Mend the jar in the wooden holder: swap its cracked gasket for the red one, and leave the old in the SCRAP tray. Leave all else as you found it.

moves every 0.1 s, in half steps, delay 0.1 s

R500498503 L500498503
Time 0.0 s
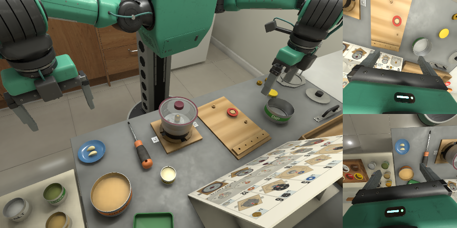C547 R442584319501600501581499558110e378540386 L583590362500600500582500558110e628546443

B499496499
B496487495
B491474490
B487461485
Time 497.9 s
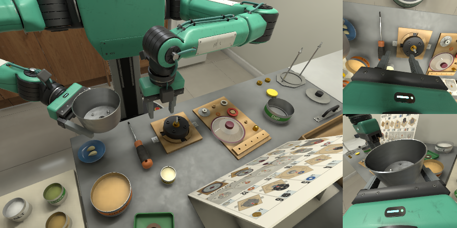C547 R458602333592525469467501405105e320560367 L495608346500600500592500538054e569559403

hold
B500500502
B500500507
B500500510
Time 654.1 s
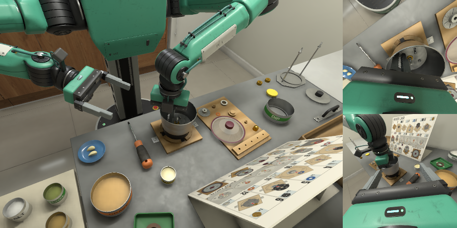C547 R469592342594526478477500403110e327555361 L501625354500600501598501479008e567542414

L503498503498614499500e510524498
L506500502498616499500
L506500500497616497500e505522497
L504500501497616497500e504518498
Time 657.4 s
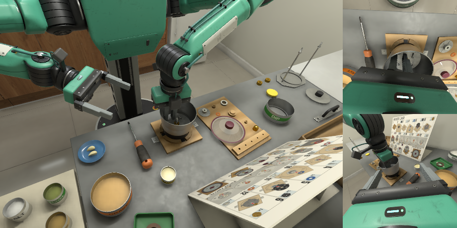C547 R469592342594526478477500403110e327555361 L502622354500600500590500543015e565534415

L500498503500386500500
L502498501500384500500e474468499
L500500503500392500500
L499510504499432502500
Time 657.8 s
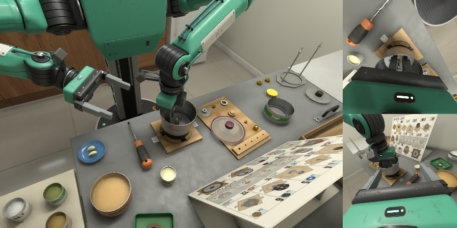C547 R469592342594526478477500403110e327554360 L502622353500600500539500592015e560528415

L496520505499474502500
L499516504500496500500
hold
hold
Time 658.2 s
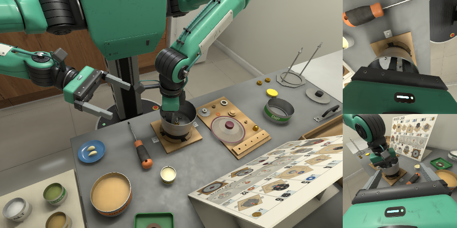C547 R469592342594526478477500403110e327554360 L501625354500600500498500600015e558527415

L500498503498500499485
hold
hold
hold
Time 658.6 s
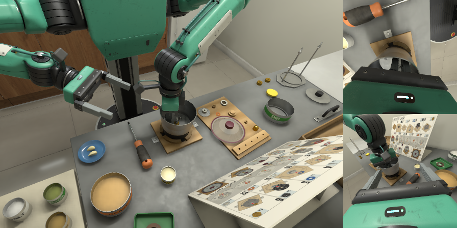C547 R469592342594526478477500403110e327554360 L501626354500600500499500600008e558526415

L500498503500508500500
L502498501500548500500e510516498
L500498503500588500500
L500498503500608500500e524536497
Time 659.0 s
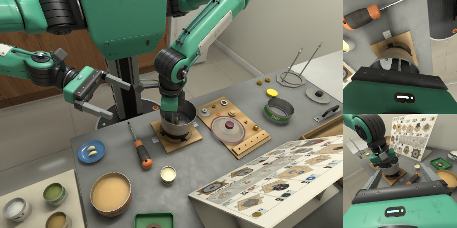C547 R469592342594526478477500403110e327555360 L501626354501600500513500599008e558527415

L500498503502614501500
L500498503502614501500e521536497
L500498503500614500500
L500498503500614500500e514530496
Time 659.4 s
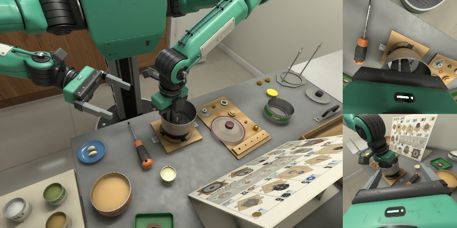C547 R469592342594526478477500403110e327555361 L501625354500600500581500559008e564535414

L502500501498616499500
L502500501498616499500e513528497
L502498501498616499500
L502500501497616500500e510524498
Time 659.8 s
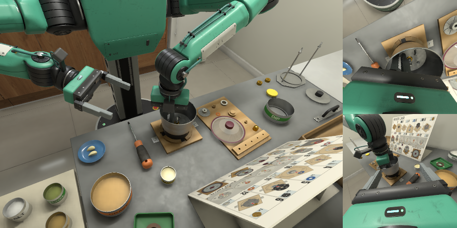C547 R469592342594526478477500403110e327555361 L501625354500600501598501480008e567541414

L503498503497616500500
L504500501497616497500e507520498
L504500501497616497500
L504500501497616497500e503516497
